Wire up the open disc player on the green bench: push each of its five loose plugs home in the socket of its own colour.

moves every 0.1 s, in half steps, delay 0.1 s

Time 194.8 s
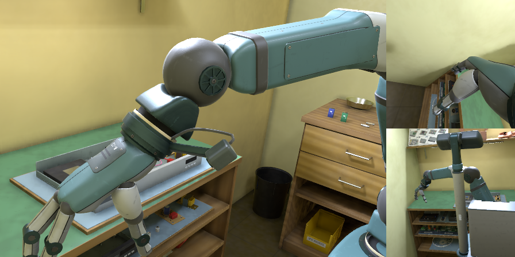C519 R478572337500600499410500456096t515488623i521606624m504606625e581512393

hold
R500496500
R500486500e500486500
R500472500e500470500
R500460500e500460500
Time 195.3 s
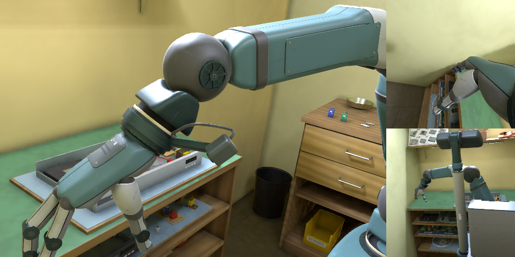C519 R478570337500600499410500456096t515488623i521606624m504606625e581511393

R500452500e500458500
R500450500e500458500
R501452502e500458500
R503456501e500458500
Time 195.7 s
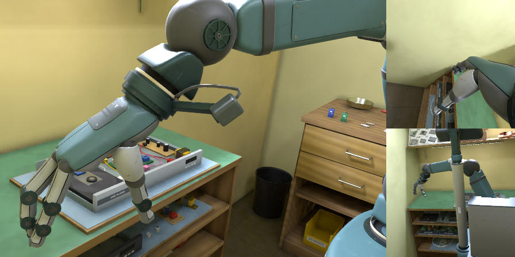C519 R478559337500600499410500456096t515488623i521606624m504606625e581502393

R502460499e500458500
R500462500e500458500
R500458500e500458500
R500458500e500458500
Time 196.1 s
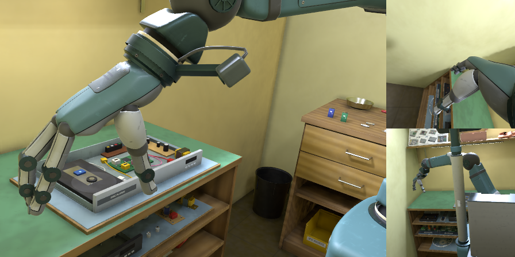C519 R478550337500600499410500456096t515488623i521606624m504606625e581493393

R500458500e500458500
R500458500e500458500
R500458500e500458500
R501464502e500458500
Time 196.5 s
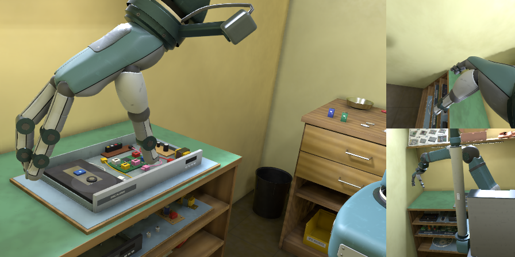C519 R478540337500600499410500456096t515488623i521606624m504606625e581483393

R501476502e500464500
R500490500e500482500
hold
hold
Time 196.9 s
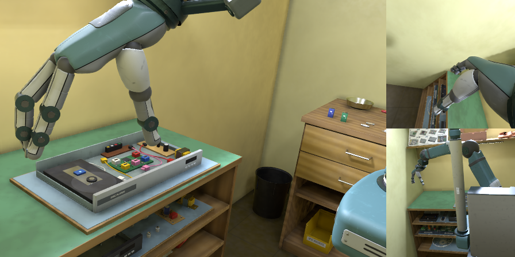C519 R478537337500600499410500456096t515488623i521606624m504606625e581476393

hold
hold
hold
B500500497
B500500491
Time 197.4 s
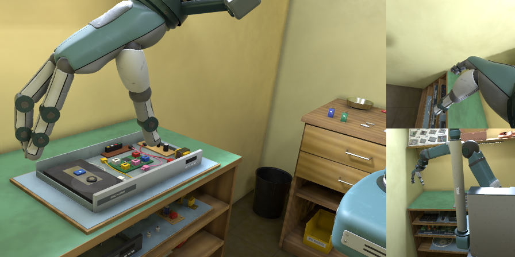C519 R478536337500600499410500456096t515488623i521606624m504606625e581476393

B500500483
B500500475
R501500502 B500500468
B500500462
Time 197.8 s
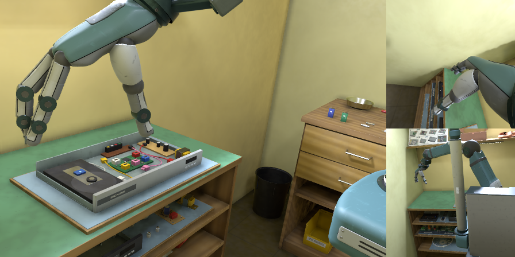C519 R475536346500600499408500462096t515488623i521606624m504606625e581476395

R501498502 B500500456
B500500450
B500500444
R499500503 B500500439
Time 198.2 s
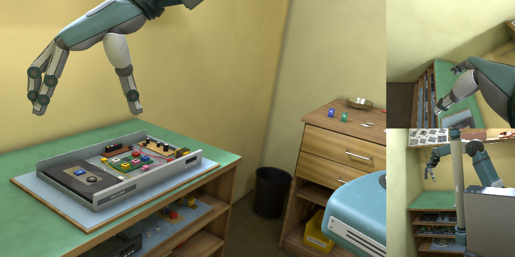C519 R469536368500600499403500475096t515488623i521606624m504606625e581476401

B500500434
B500500430
B500500427
B500500424
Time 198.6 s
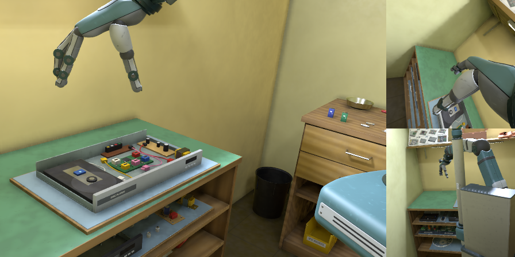C519 R465536402500600499400500496096t515488623i521606624m504606625e582476411

B500500421
B500500419
B500500417
R503498501 B500500416
